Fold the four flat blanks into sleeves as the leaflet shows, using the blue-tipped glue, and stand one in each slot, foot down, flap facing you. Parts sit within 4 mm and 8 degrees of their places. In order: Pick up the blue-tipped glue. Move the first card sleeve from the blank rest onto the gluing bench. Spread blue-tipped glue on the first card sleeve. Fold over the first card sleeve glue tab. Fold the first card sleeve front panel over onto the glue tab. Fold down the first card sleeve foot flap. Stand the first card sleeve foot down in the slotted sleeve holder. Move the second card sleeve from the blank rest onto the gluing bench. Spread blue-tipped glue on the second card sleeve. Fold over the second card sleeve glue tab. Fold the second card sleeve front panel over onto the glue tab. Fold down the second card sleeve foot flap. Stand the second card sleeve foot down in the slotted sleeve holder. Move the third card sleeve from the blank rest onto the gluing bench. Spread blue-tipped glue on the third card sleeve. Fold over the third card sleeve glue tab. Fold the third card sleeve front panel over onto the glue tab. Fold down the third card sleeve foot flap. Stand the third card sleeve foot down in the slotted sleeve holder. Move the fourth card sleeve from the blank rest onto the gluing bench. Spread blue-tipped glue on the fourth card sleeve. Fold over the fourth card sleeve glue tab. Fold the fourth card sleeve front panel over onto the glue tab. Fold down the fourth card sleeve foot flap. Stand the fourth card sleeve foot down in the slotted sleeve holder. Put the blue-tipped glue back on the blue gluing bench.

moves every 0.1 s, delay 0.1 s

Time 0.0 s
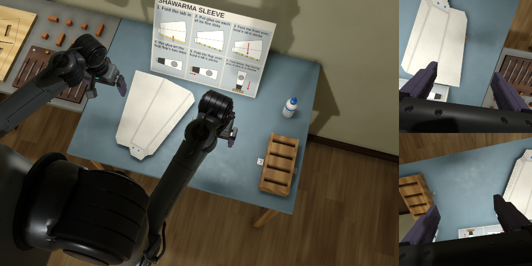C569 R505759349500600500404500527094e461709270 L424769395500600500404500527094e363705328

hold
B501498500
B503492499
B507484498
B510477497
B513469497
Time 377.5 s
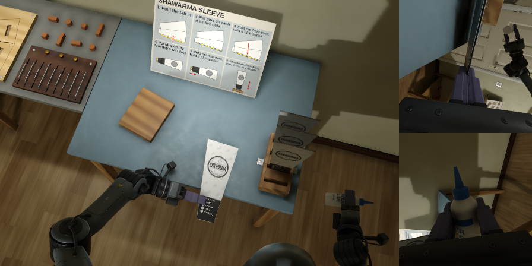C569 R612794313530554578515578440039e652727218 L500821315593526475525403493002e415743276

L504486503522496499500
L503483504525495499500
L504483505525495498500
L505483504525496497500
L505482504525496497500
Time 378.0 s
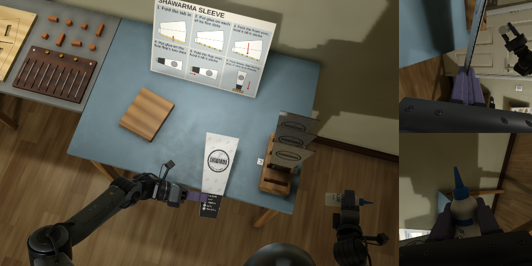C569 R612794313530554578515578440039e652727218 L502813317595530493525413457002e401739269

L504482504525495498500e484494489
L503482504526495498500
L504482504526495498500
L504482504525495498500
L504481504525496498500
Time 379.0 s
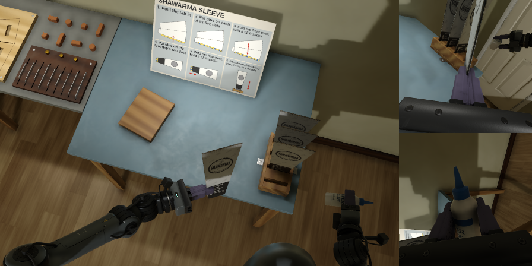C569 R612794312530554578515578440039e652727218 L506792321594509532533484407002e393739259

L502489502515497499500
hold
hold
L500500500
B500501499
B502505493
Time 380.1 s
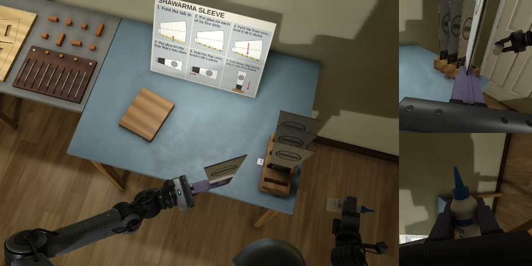C569 R612794304538554575508578439039e640727204 L509789325597502526526500403002e388740279

B518546431
B519549427
B520551426
B520550427
B519548429
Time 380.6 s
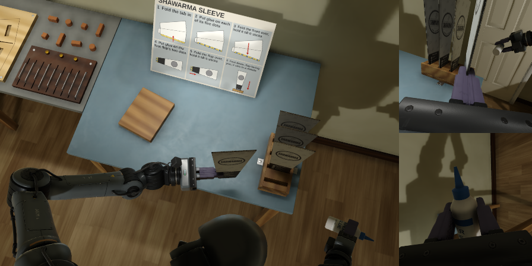C569 R610794287555554563493578438039e615727185 L515789332600502502502500400002e386740313

R501499501500500499500 B517544435
B515539442
R501500499 B512533451
B509526462
B506518474
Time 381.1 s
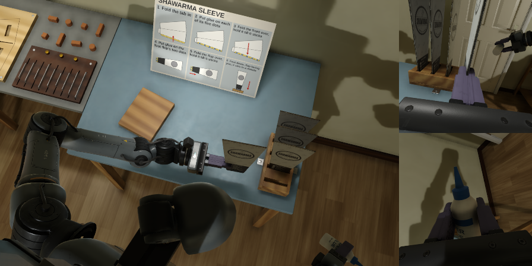C569 R603794271570554547479579442039e580728170 L522788339597502477477500403002e393740354

B503509487
hold
hold
hold
hold
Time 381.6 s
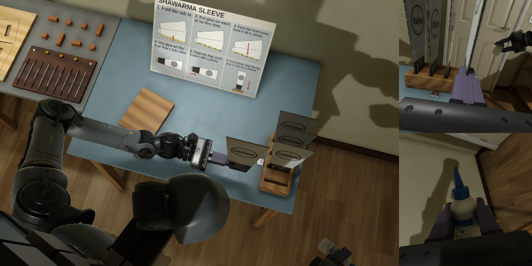C569 R602794269571554545477578443039e577728169 L523789339596502473473500404002e394740357

L502500500
L516503497
L533507493
L544507489
L548506487500500500500
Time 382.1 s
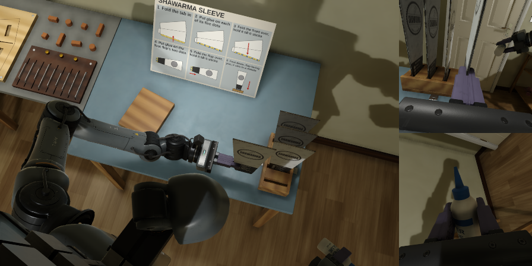C569 R602794269571554545477578443039e577728169 L533790337596502473473500404002e405745356

L546505487
L541504489
L529506492
L518509495
L507507498
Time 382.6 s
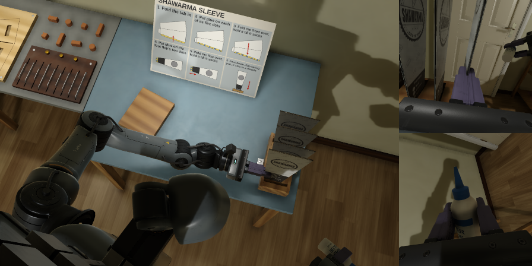C569 R602794269571554545477579443039e577728169 L553793331596502473473500404002e421751352

hold
L500500500
hold
hold
L500500500
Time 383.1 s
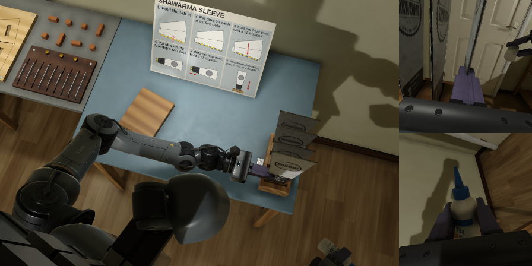C569 R602794269571554545477579443039e577728169 L555795331596502473473500404002e423752350

L500503501
L500507500
L501511499
L501514500
L500515501
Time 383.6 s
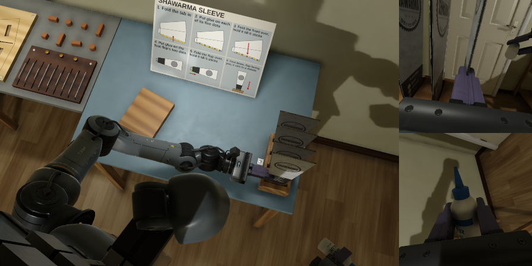C569 R602794269571554545477578443039e577728169 L556798331596502473473500404002e425754348

L500517500501500500500
L500515500
L500511501
L500507501
L500506500
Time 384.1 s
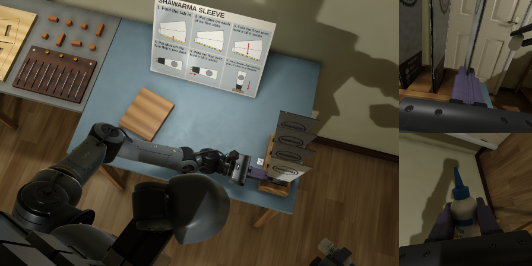C569 R602794269571554545477579443039e577728169 L555806331596502473473501404002e427757345

hold
L500502500
hold
hold
L500500500
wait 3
L500500500500500500510
L500500500500500500506
hold
hold
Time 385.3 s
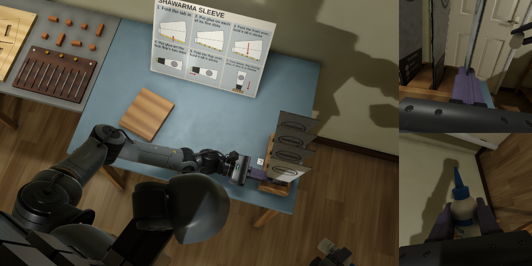C569 R602794269571554545477579443039e577728169 L555807331596502473473501404002e427757345

hold
hold
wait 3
L501501500
hold
L500501500499500500500
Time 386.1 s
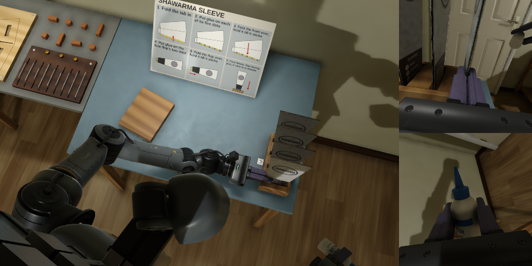C569 R602794269571554545477579443039e577728169 L556807331596502473473501404006e428757344

hold
L500500500
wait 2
L501500500500500500534
hold
L500500500
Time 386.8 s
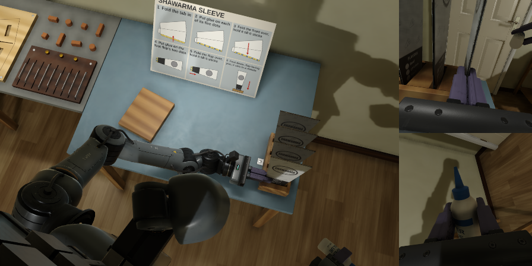C569 R602794269571554545477578443039e577728169 L556807331596502473473500404006e428757344

hold
hold
hold
hold
hold
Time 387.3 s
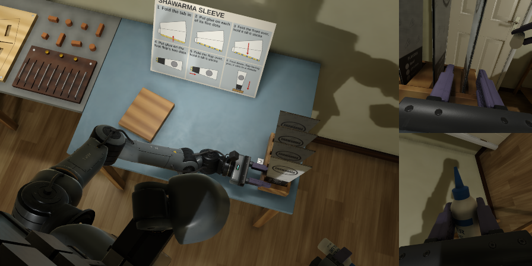C569 R602794269571554545477579443039e577728169 L556807331596502473473500404040e428757344

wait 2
L496499501
L486498504
L477496506
L470494507
L465491505
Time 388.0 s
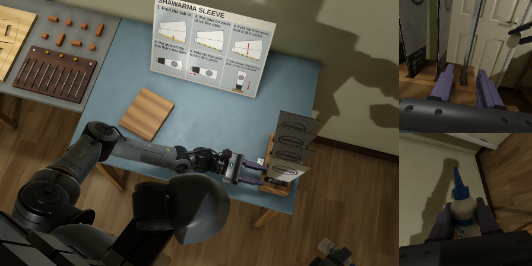C569 R602794269571554545477579443039e577728169 L547805333596502473473500404040e419755348

L459485502
L454480501
L452479501
L452480500
L452479500
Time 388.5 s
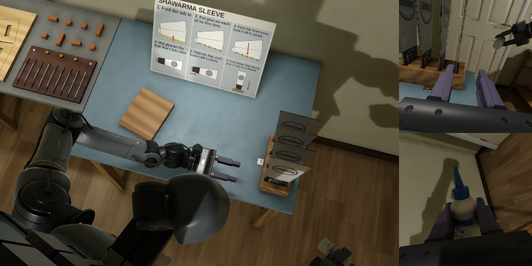C569 R602794269571554545477579443039e577728169 L521795333596502473473500404040e394745354

L452479500
L452479501
L452479500
L452479500
L453480500
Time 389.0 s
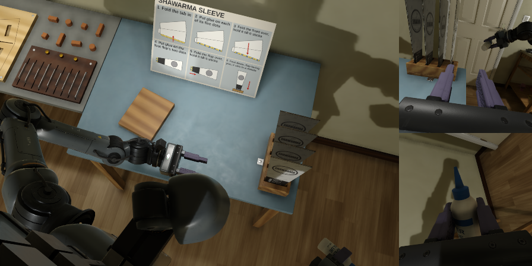C569 R602794269571554545477579443039e577728169 L494784334596502473473500404040e370729352

L453480500
L460483500
L479491500
hold
hold
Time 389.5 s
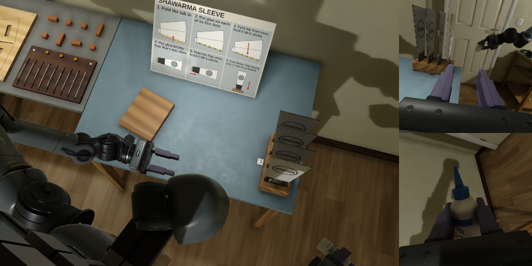C569 R602794269571554545477578443039e577728169 L478777334596502473473500404040e358718348

hold
hold
hold
L500500500 B503497504
B510491513
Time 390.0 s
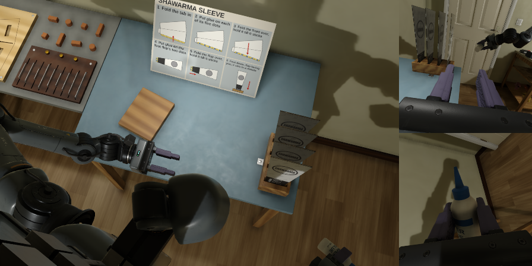C569 R602794269571554545477578442039e578728170 L478777334596502473473500404040e358718347

B519483524
B527476534
B534470542
B540465549
B545461555
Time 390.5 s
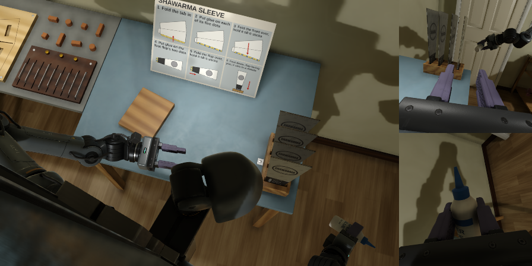C569 R615794290565554553484578440039e599728185 L485777340599502485485500401040e363718341

B548459559
B549458561
B549459561
B548460558
B544463554
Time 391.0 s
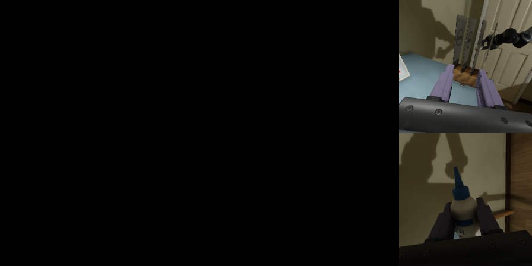C569 R636794340550554568499578438039e649728239 L497777356599502510510500400040e379718325

B539467548
B533472541
B525477533
B517484523
B509492512
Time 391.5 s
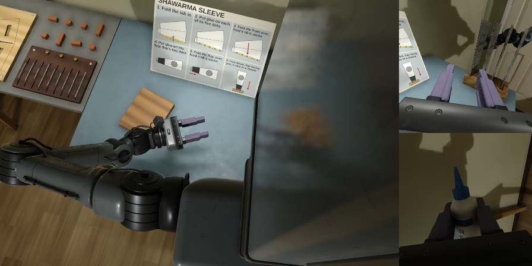C569 R641793370540554574508579439039e667728269 L501777366597502524524500403040e388718319

hold
hold
hold
hold
hold
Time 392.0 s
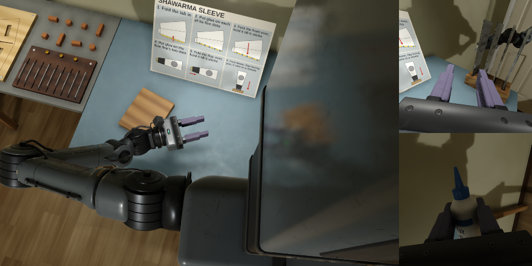C569 R640794372539554574509578439039e669728273 L501777366597502525525500403040e390718318

hold
hold
R489504523507490494500
R477508546513480489500
R469509551515476486500
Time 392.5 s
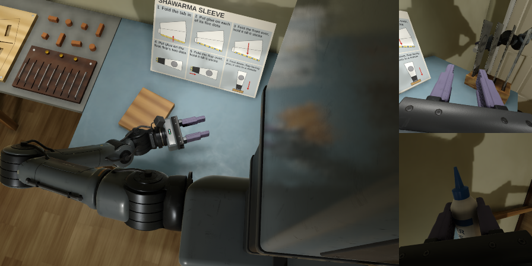C569 R636796382532543584524583449039e665736275 L501777366597502525525500403040e390718318

R466507547515474485500
R464507541515473484500
R463507535515473484500
R461507528514473484500
R461507522513473483500
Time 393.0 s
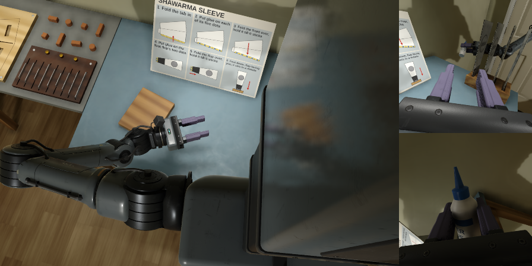C569 R616800403494513599563577494039e657749284 L501777367597502525525500403040e390718318

R462506515513473482500
R464506509513473483500
R467505502513473483500
R469502496514473483500
R473499490515474483500
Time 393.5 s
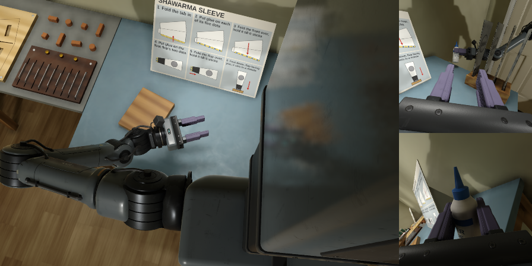C569 R597802407448498585574548547039e654751295 L501777367597502525525500403040e390718318

R478496485516474483500
R484491479516474484500
R489486476517474485500
R490485478516477487500
R486489485514482490500
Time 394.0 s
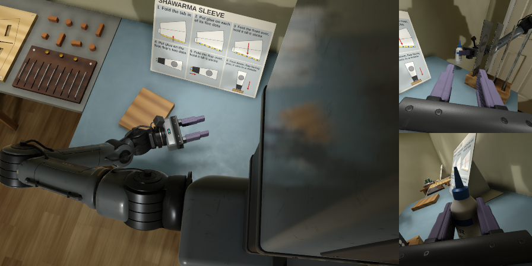C569 R588797396414497552551509585039e659741303 L501777367597502525525500403040e390718318

R473503500508489495500
R463517513
R467523514
R481521508
R495513502
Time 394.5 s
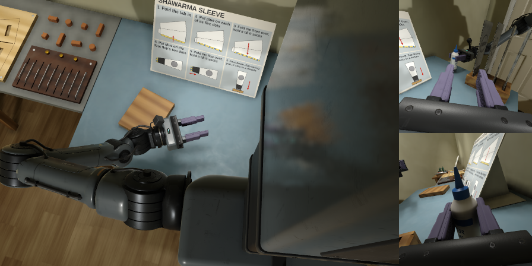C569 R573804400410497543543500590039e650748313 L501777367597502525525500403040e390718318

hold
hold
R500500501
hold
R500500500
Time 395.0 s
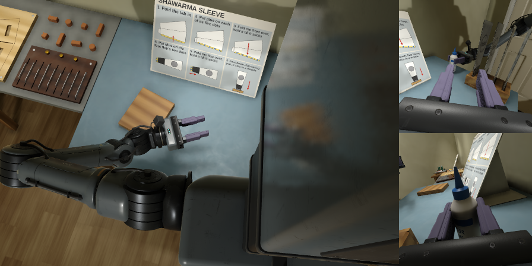C569 R573805400410498543543500590039e650748313 L501777367597502525525500403040e390718318

R500501500
R500503500
R500505500
R500505500
R500504501
R500503501501501500500
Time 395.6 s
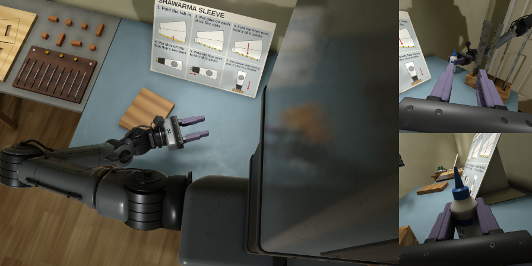C569 R573808400410498543543500590039e648750314 L501777367597502525525500403040e390718318

hold
R500502500500500500500
hold
hold
R500500500
